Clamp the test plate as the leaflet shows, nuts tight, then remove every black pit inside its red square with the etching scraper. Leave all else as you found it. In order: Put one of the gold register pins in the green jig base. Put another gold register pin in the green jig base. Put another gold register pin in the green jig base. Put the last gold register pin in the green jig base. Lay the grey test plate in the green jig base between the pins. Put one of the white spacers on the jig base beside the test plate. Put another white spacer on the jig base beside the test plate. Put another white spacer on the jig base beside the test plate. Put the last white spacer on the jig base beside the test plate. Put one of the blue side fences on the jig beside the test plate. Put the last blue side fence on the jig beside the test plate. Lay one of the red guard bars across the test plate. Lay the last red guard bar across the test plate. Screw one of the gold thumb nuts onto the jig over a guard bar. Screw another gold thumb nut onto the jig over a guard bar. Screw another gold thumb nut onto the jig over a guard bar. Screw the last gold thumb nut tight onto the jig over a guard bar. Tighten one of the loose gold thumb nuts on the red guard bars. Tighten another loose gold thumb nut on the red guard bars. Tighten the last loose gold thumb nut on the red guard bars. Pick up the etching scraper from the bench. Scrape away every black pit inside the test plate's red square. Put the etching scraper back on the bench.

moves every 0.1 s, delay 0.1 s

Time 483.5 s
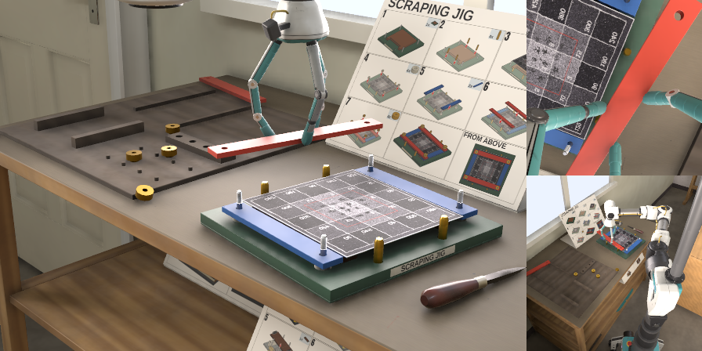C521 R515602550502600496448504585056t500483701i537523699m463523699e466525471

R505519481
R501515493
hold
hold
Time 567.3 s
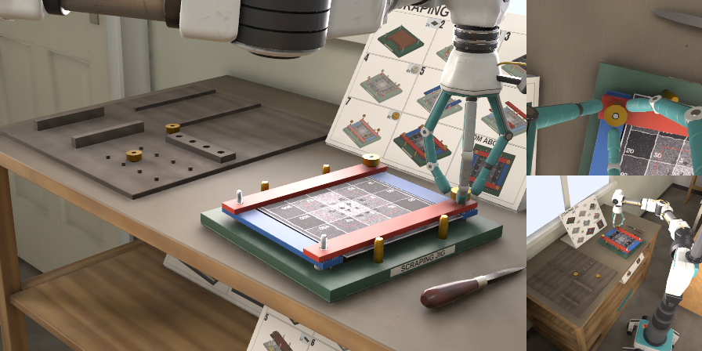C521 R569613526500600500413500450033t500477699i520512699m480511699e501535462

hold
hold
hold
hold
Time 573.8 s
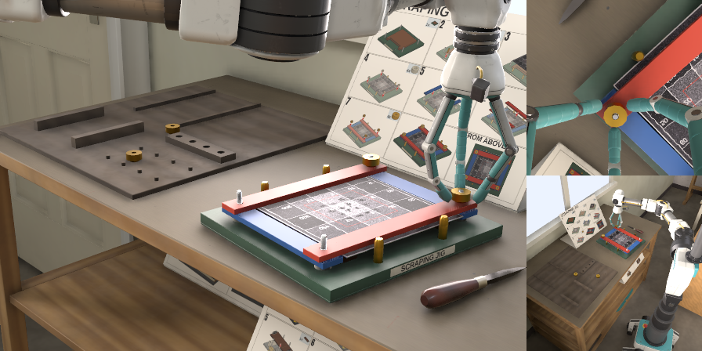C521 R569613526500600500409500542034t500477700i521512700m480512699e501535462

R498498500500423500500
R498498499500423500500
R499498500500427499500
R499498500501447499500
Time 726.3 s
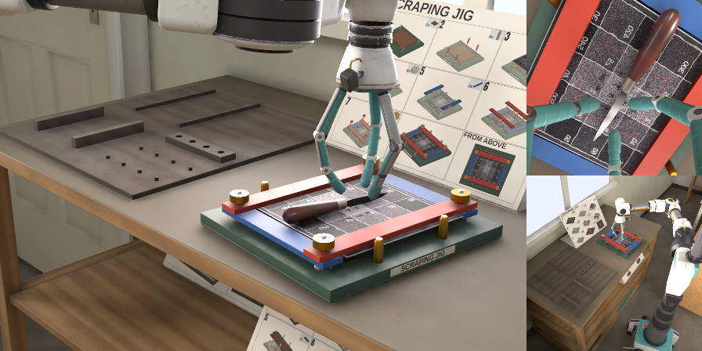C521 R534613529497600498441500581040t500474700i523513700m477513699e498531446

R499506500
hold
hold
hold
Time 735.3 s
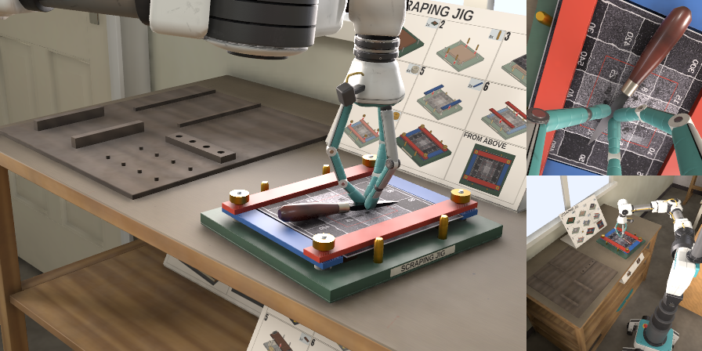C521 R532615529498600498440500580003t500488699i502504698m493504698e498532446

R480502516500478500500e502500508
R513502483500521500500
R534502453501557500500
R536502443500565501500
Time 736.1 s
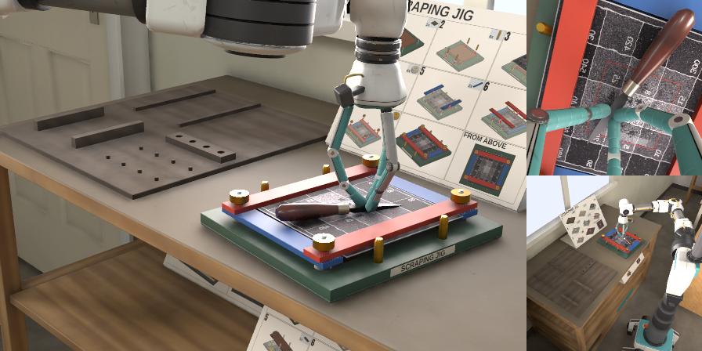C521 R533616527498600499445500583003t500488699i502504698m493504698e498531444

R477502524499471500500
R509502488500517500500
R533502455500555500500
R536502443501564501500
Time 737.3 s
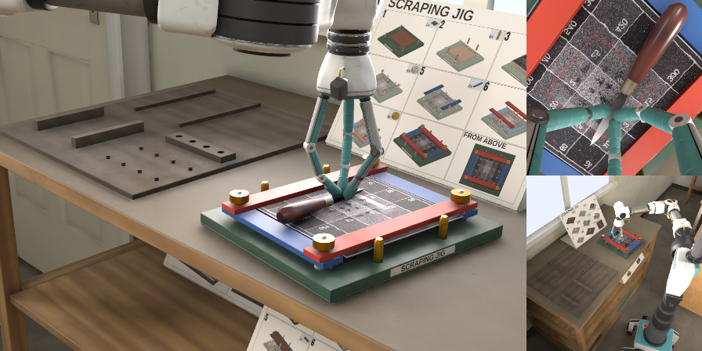C521 R531615530498600498439500580004t500489699i502505698m493505698e498531446

R516502472500529501500
R491502513500483500500
R466502546499445500500
R455501552499436499500
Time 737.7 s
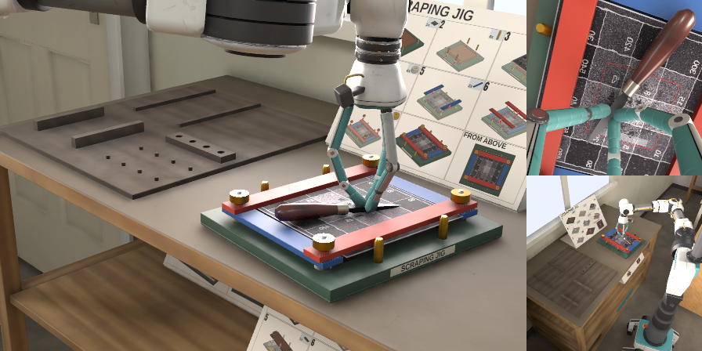C521 R533616527497600499445499583003t500488699i502504698m493504698e498531444

R477501523499471500500
R510502487500517500500
R533502455501555501500
R536502443501564501500
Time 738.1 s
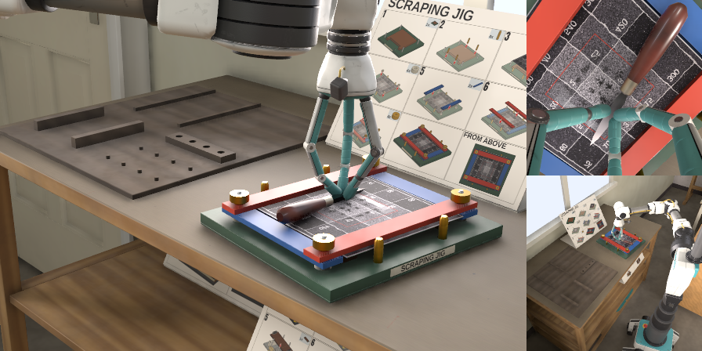C521 R531616529498600498439500579004t500489699i502505698m493505698e498532445

R516502472500529500500
R491502513499483500500e504501513
R466502545499445499500e510505533
R455501552499436500500
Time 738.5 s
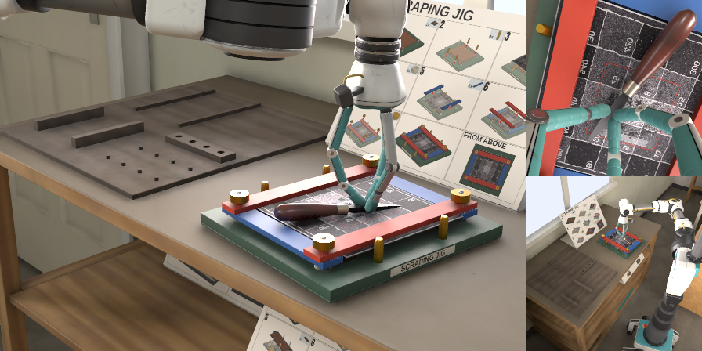C521 R533616527497600499445500583003t500488699i502504698m493504698e498531444

R477501523500471500500
R510502488500517500500
R533502455500555500500
R536502443500565500500
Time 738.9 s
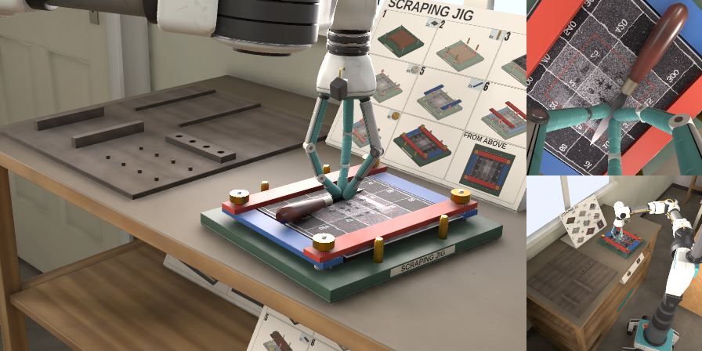C521 R531616529498600498439500579004t500489699i502505698m493505698e498531445

R518502469500533500500
R496502507500491500500
R475502538500456500500
R463502549500443500500e509505531
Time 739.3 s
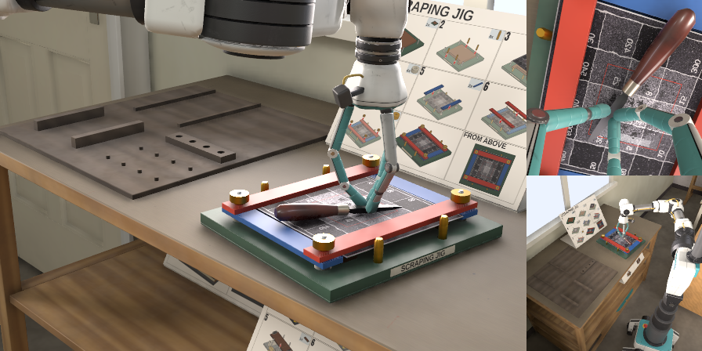C521 R534616525498600499450500587003t500488699i502504698m493504698e497531443

R467501537500455500500e507503525
R478501521500473500500
hold
hold
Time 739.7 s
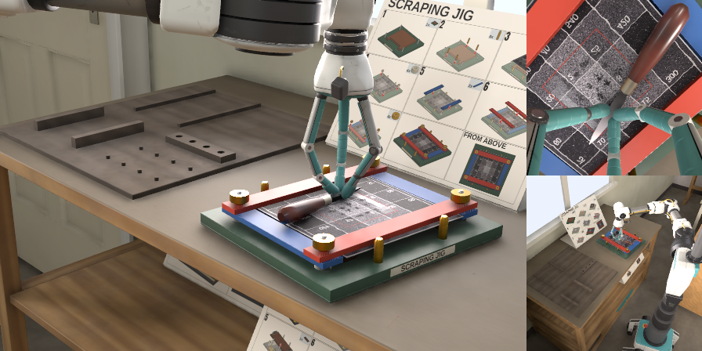C521 R526615535499600498421500561003t500488699i502504698m493504698e499532449

hold
hold
R512502484500519500500
R526502468500538501500
R535502450500555501500
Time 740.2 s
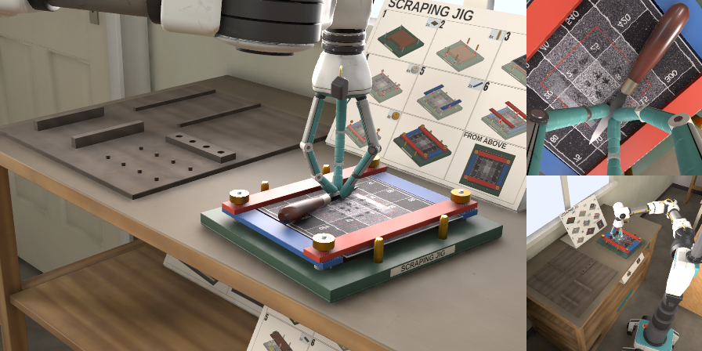C521 R527616533498600498426500567004t500489699i502505698m493505698e498531447

R530502447500555501500
R510502478500521500500
R488502517499479500500
R465502547499443499500
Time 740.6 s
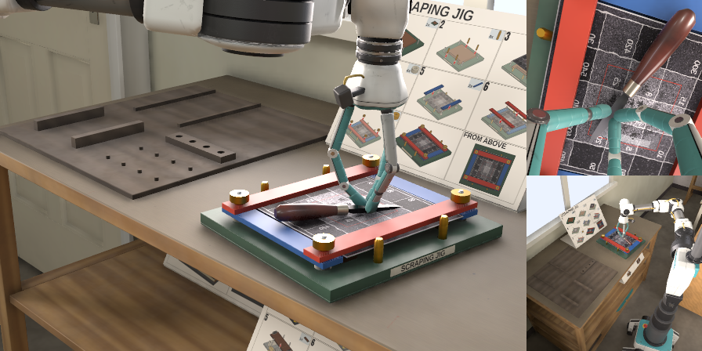C521 R536616521497600500462499593004t500489699i502505698m493504698e497530441

R455502552499435499500
R477502523500470500500e504503515
R509502487500517500500e498497493
R533502455500555501500e492491472
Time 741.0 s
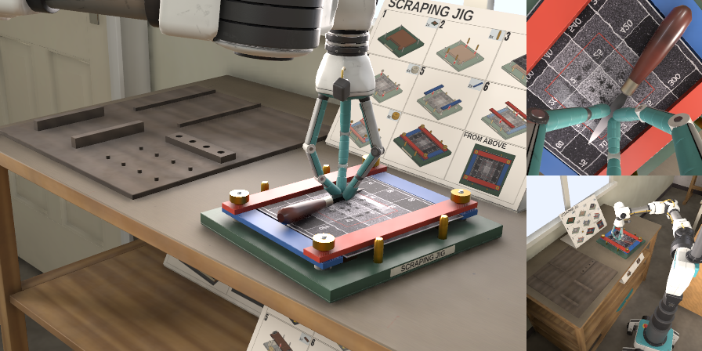C521 R526616534499600498421501561004t500488699i502504698m493504698e498532447

R536503443500565501500
R516502472500529501500
R491502513500483500500
R466502545500445499500
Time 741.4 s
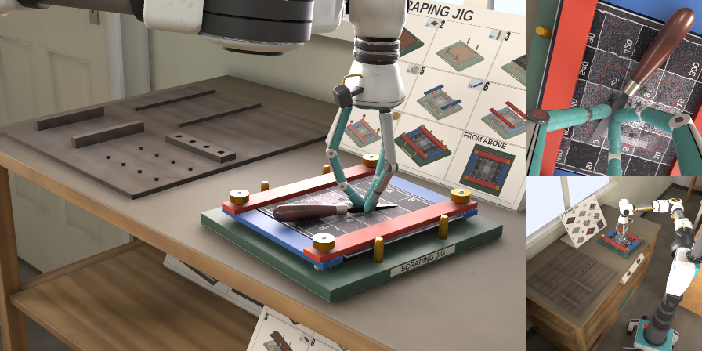C521 R535616521497600499462499592004t500489699i502505698m493504698e497530441

R456502552499436499500
R477502523499471500500
R509502488500517500500
R533502455501555501500
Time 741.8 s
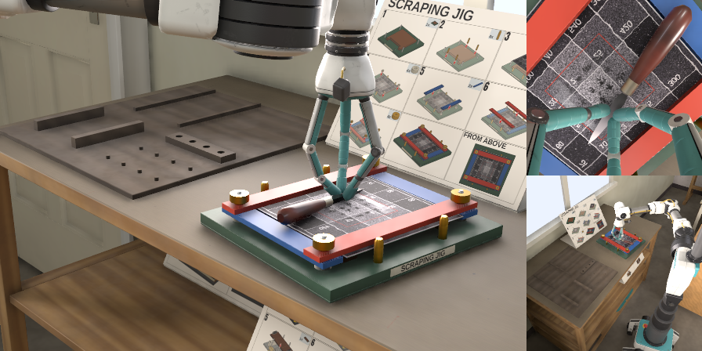C521 R526616533499600497421501562004t500488699i502504698m493504698e498532448

R536502443501564501500
R516502472500529501500
R491502513499483500500e504501512
R466502546499445500500
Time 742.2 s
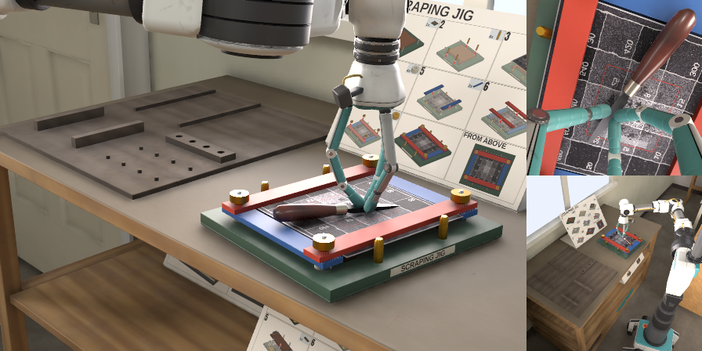C521 R535616521497600500461499592004t500489699i502505698m493504698e497531441

R456502552499436499500
R477502524500471500500
R509502488500517500500
R533502455500555501500
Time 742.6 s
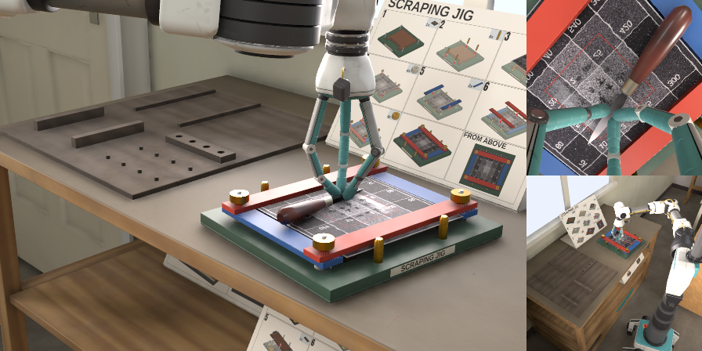C521 R526616533499600497421501562004t500488699i502504698m493504698e498532447

R536502443500564501500
R516502472500529500500
R491502513500483500500
R466502545500445499500e509506530
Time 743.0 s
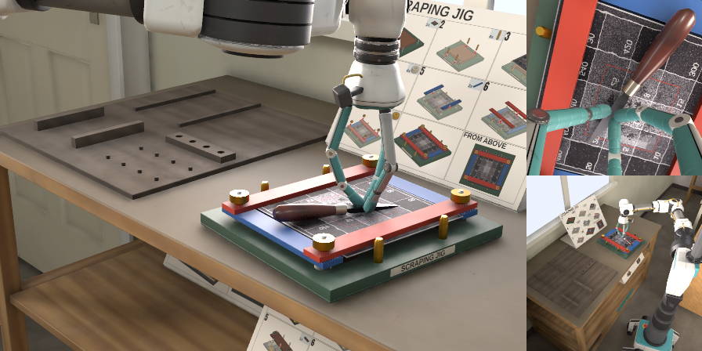C521 R535616521497600499461500592004t500489699i502505698m493504698e497531441

R455502551499436500500e509506532
R477502523500471500500
R510502488500517500500
R533502456500555501500
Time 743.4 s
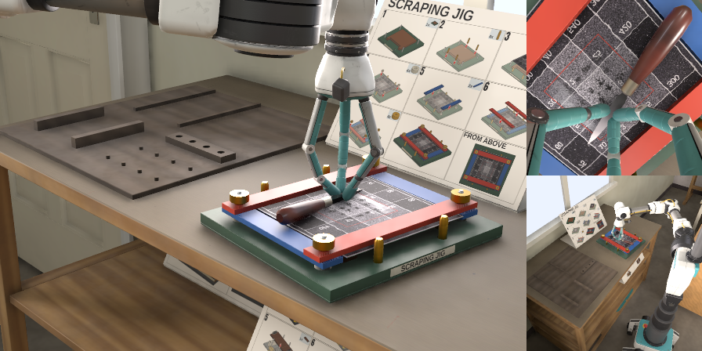C521 R526616533499600497421500562004t500488699i502504698m493504698e498532447

R536502444500564501500
R516502472500529500500
R491502513500483500500
R466502545500445499500e509506530
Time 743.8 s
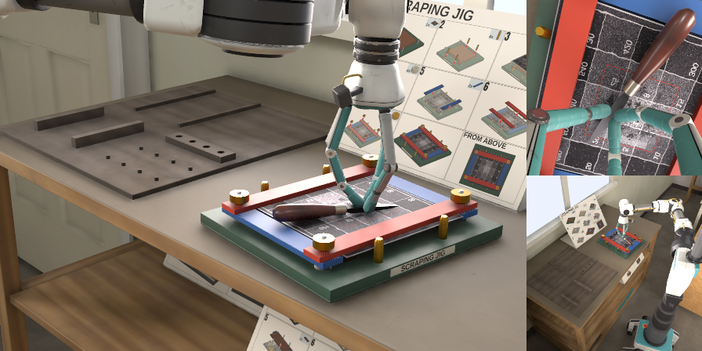C521 R535616521497600499461499592004t500489699i502505698m493504698e497530441

R455502552499435500500
R474502526499467500500
R505502494500509500500
R529502465500545500500
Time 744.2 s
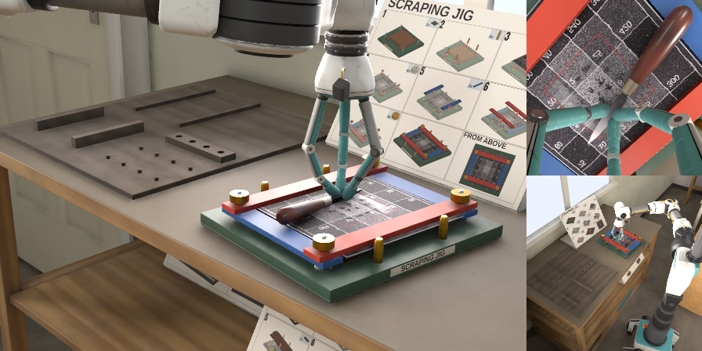C521 R526616534499600497420501560004t500488699i502504698m493504698e499532448

R536502451501557501500
R526502458500545501500
R514502474500526500500
hold
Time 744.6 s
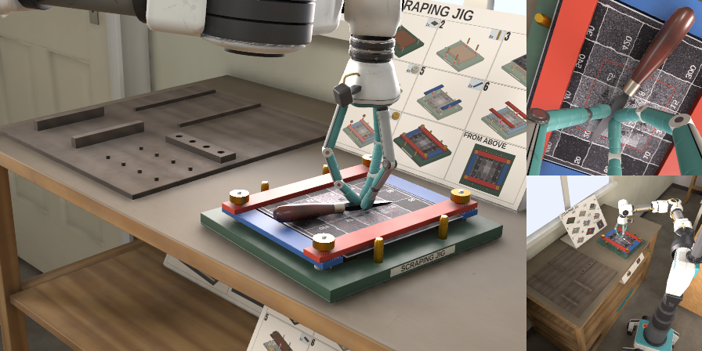C521 R535616522497600499461499592004t500489699i502505698m493505698e496530440

hold
hold
R499502498500501500500
hold
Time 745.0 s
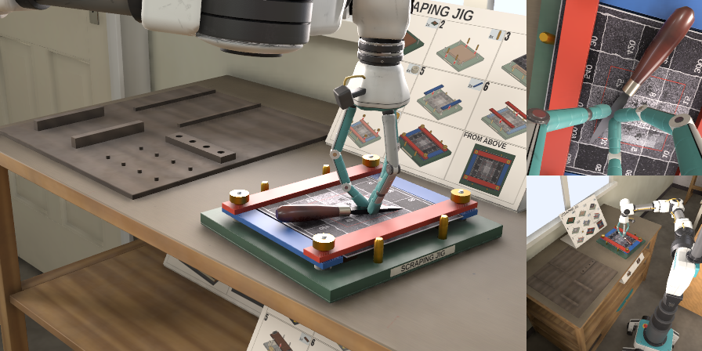C521 R536616520497600499465500594004t500489699i502505698m493505698e496530439

hold
R489502518499480500500
R478502536499459500500
R462502550499441500500
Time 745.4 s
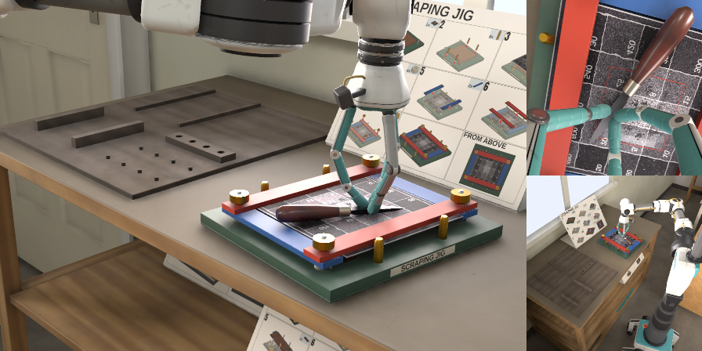C521 R535616522498600499458500591004t500488699i502504698m492504698e497531442

R458502546499442500500e508505529
R481502517500478500500
R513502483500521500500
R535502452501557501500
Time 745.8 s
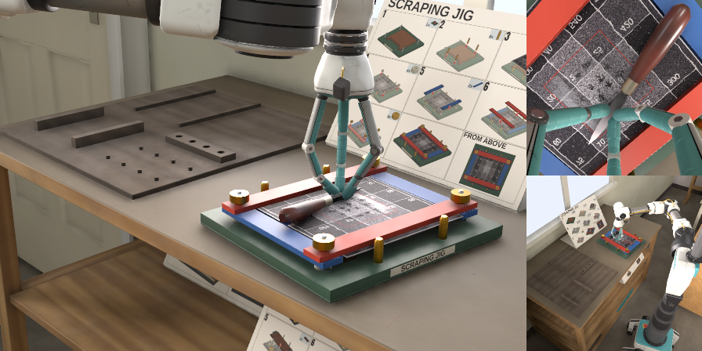C521 R526616534499600497421501561004t500488699i502504698m493504698e499532448

R537503441501565501500
R516502471500529501500
R491502514500483500500
R466502547499445500500
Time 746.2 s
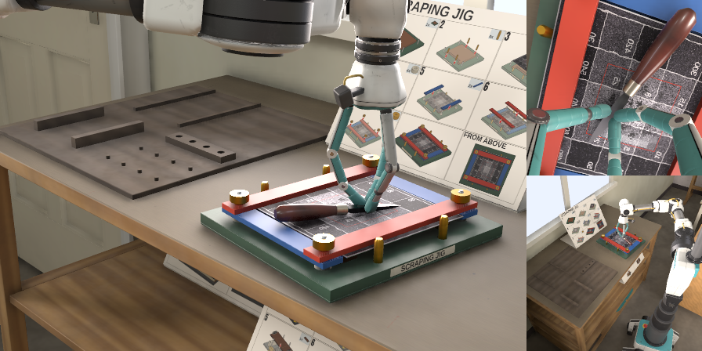C521 R535616521497600499461499592004t500489699i502505698m493504698e497530441

R454502553499436499500
R476502524499471500500e504502515
R509502487500517500500
R534502454501555501500
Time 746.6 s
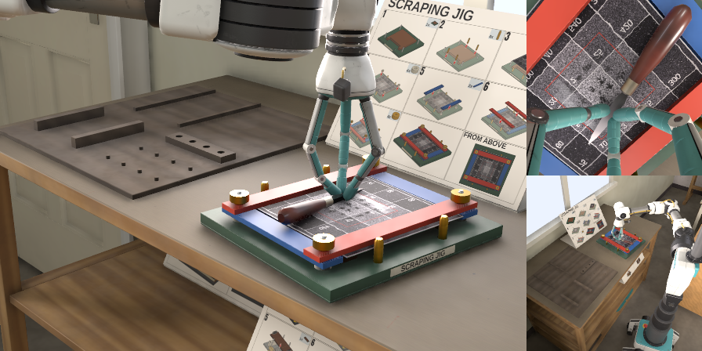C521 R526616534499600497421501561004t500488699i502504698m493504698e499532448

R537503441501564501500
R516502471500529500500
R491502514499483500500
R466502547499445500500
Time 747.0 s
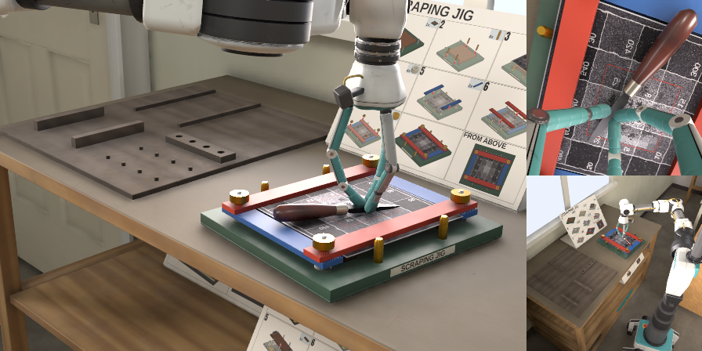C521 R535616521497600500461499592004t500489699i502505698m492504698e497530441

R454502554499436500500
R476502524500471500500
R509502487500517500500e498497492
R534503454501555500500e492492471
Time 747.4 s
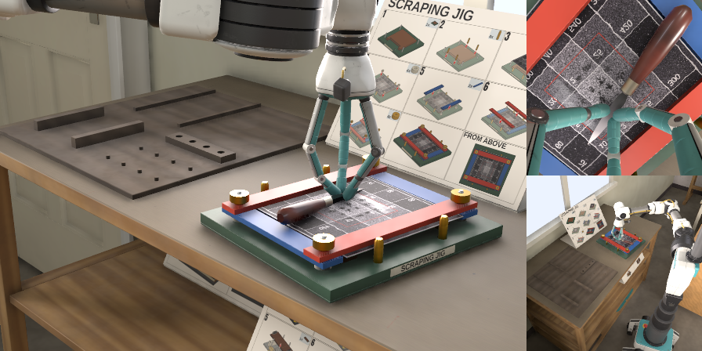C521 R526616534499600497421501561004t500488699i502504698m493504698e498532448

R537503441500564501500e489489463
R517503471500529501500
R491502513500483500500
R466502547499445500500
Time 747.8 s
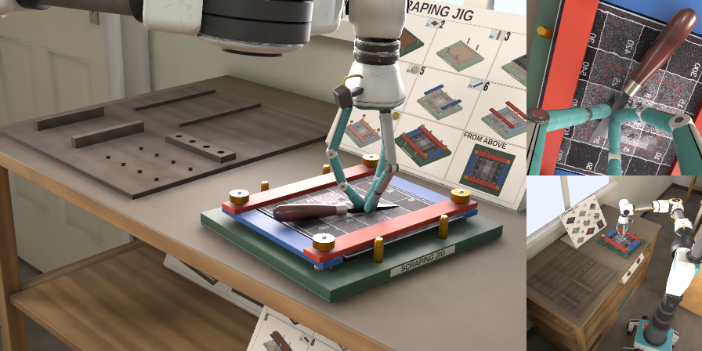C521 R535616521497600499461499592004t500489699i502505698m493504698e497530441

R454502554499436499500
R476502524499471500500
R509502487500517500500
R533502453501555501500
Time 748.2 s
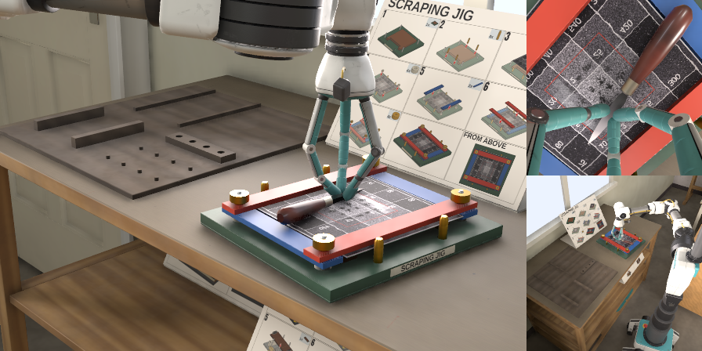C521 R526616534499600497421501561004t500488699i502504698m493504698e499532448

R537503441501564501500
R517503471500529500500
R491502514500483500500e504501512
R465502547499446500500e510506533
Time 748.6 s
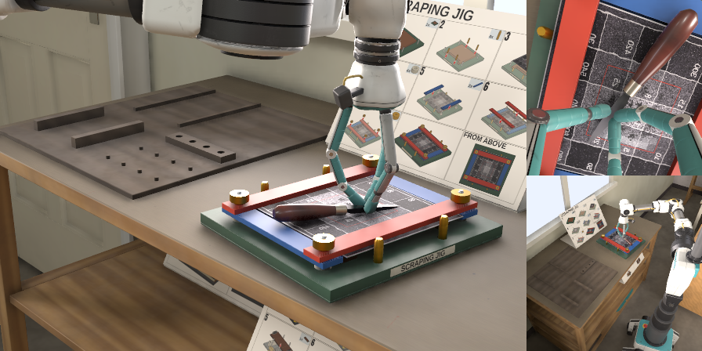C521 R535616521497600499461499592004t500489699i502505698m493504698e497531441

R454502554499436500500
R476502524499471500500
R510502487500517500500
R534502453501555500500
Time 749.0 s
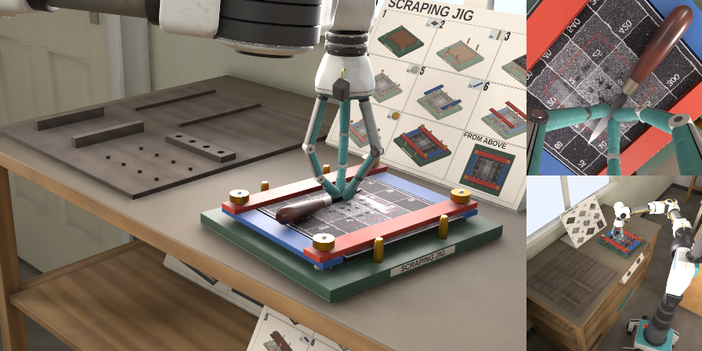C521 R526616534499600497421501561004t500488699i502504698m493504698e499532448

R537503441501565501500
R518503468500533500500
R496502507499490500500
R474502540499455500500
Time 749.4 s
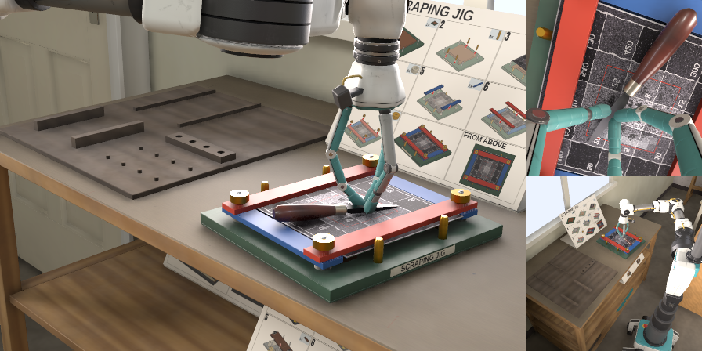C521 R535616520497600500463499593004t500489699i502505698m493505698e496530440

R462502551499443500500e510508535
R466502539500455500500e507505526
R477502521500474500500e504501515
hold
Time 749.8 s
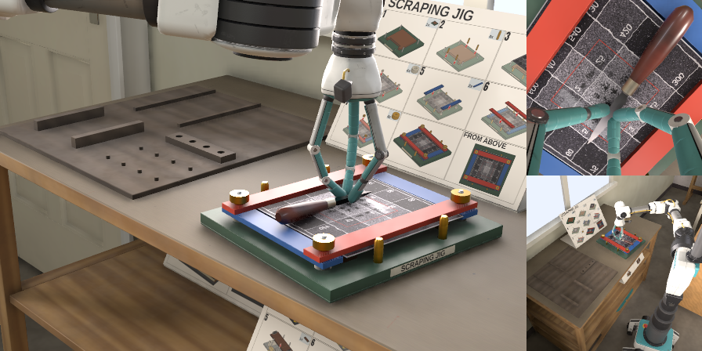C521 R527616533499600497422501562004t500488699i502504698m493504698e499532449

hold
hold
hold
R512502483500518500500
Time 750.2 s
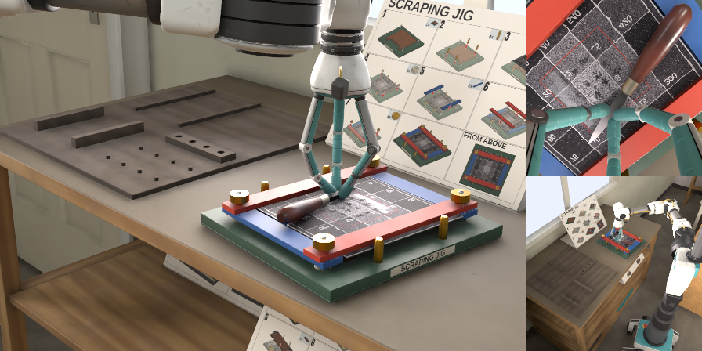C521 R525616535499600497419500558004t500487699i502504698m493504698e499532449

R526502466500538501500
R534503448500556501500
R530503446500556501500
R510502478500521500500
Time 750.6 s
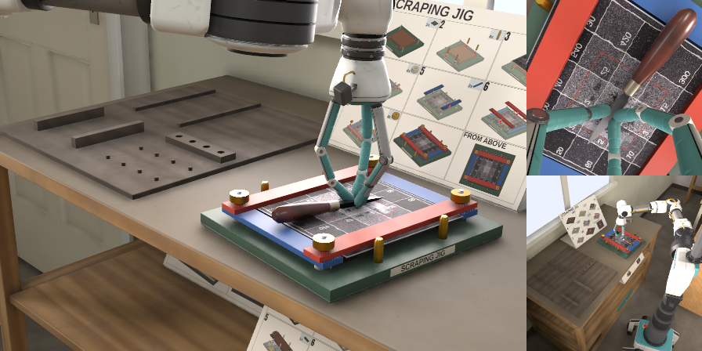C521 R534616523497600499454499589004t500489699i502505698m492505698e497530441

R488502517500478500500
R465502547499443499500
R454502552499435499500e509508532
R476502524499471500500e504503515
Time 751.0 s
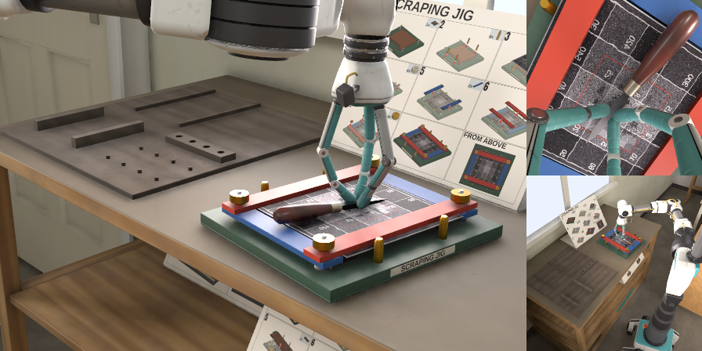C521 R528616531498600498426500567004t500488699i502504698m492504698e498532446

R509502488500517500500e498498493
R533503455501555501500e492492471
R536503442501564501500
R516502472500529501500
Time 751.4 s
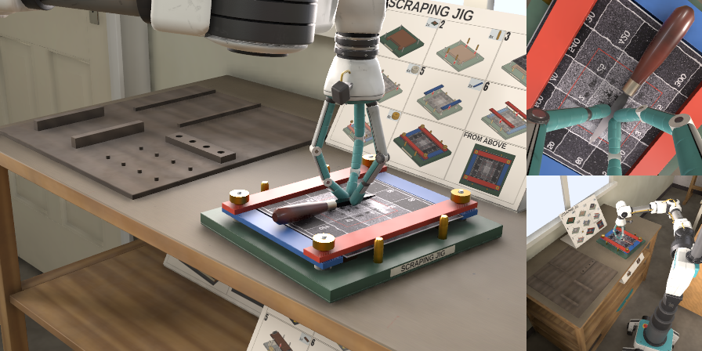C521 R533616524498600499450500587004t500489699i502505698m493505698e497530441

R491502513499483500500
R466502546499445500500
R455502552499436500500
R477502523500471500500
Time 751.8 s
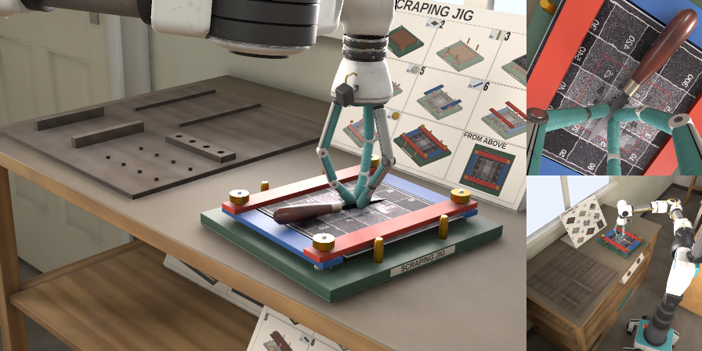C521 R528616531498600498426500567004t500488699i502504698m492504698e498532446

R509502488500517500500
R533503455501555500500
R536503443500564501500
R516502472500529500500
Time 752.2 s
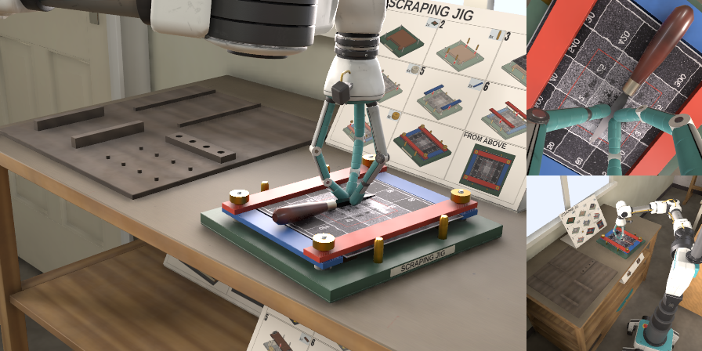C521 R533616524498600499450500587004t500489699i502505698m493505698e497531441

R491502513500483500500
R466502545499445500500e510506532
R455502552499435500500
R477502523499471500500
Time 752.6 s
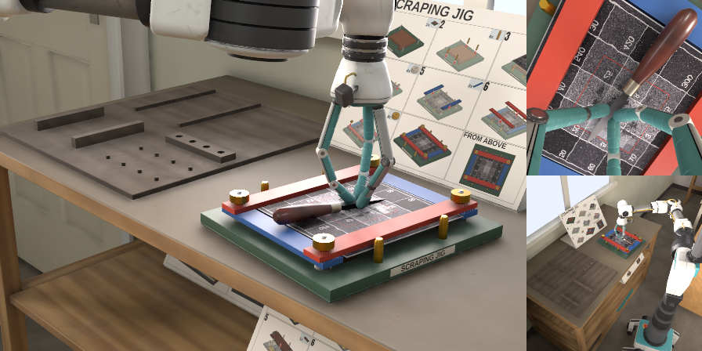C521 R528616530498600498426500567004t500487699i502504698m492504698e498532446

R509502488500517500500
R533502455501555500500
R536503443501564501500
R516502472500529501500
